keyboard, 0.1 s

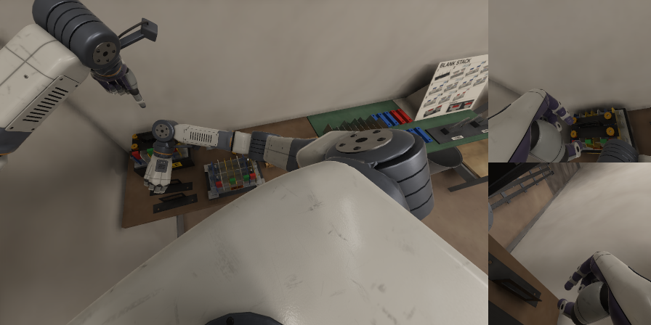R -315 582 219, -48 86 -15, 16 -8 -98, 6, tips 15 32 124, 16 62 126, 7 44 74, -10 40 66, -22 39 59. L -299 315 382, 0 100 0, 63 0 -78, 15, tips 15 -26 124, 15 -68 126, 7 -44 74, -10 -40 66, -22 -39 59. Base. Head -38 61. Camera 733, 0 87 49, 100 0 0

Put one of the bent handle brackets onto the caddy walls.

R> f9 l2 x1
